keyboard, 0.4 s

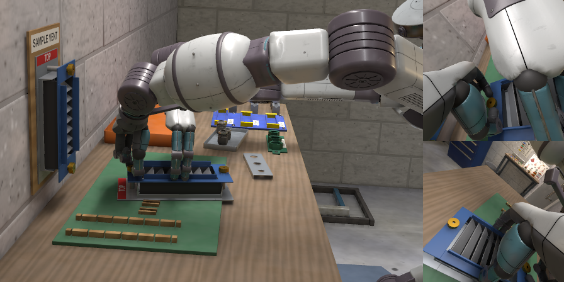R -53 442 1392, -3 100 -1, 13 -1 -99, 97, tips 21 0 153, 30 117 154, 6 118 154. L -162 460 1377, -1 100 2, 43 2 -90, 14, tips 24 -34 133, 26 -82 135, 9 -54 93. Base. Camera 512, 1 26 96, 100 -5 0

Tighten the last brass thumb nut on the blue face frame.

R> x15 L> x8 thumb 0 -5 -2 index 1 8 -2 middle 1 0 -2
